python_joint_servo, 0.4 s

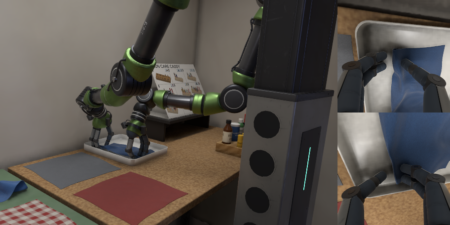R joints -27 8 83 31 -80 106, 460 15 824, 2 -14 -99, 15 -98 14, 26, tips 0 -22 145, 12 21 147, -12 21 147. L joints -8 29 49 47 -67 90, 650 58 824, 8 -8 -99, 15 -98 10, 26, tips 0 22 145, 12 -21 147, -12 -21 147. Torso joints 715. Base. Camera -419 752 1226, 69 -70 -19, -71 -71 6
right.servo_j([-0.476, 0.134, 1.446, 0.534, -1.405, 1.850])
right.gripper.move(0.026)
right.move_thumb(0.000, -0.022, 0.145)
right.move_index(0.012, 0.021, 0.147)
right.move_middle(-0.012, 0.021, 0.147)
left.servo_j([-0.137, 0.511, 0.851, 0.815, -1.164, 1.579])
left.gripper.move(0.026)
left.move_thumb(0.000, 0.022, 0.145)
left.move_index(0.012, -0.021, 0.147)
left.move_middle(-0.012, -0.021, 0.147)
torso.move(0.715)
base.move(0.000, 0.000, 0.000)

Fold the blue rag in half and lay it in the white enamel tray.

right.servo_j([-0.473, 0.136, 1.436, 0.535, -1.399, 1.844])
right.move_thumb(0.000, -0.022, 0.146)
left.servo_j([-0.136, 0.519, 0.826, 0.820, -1.154, 1.565])
left.move_thumb(0.000, 0.022, 0.146)
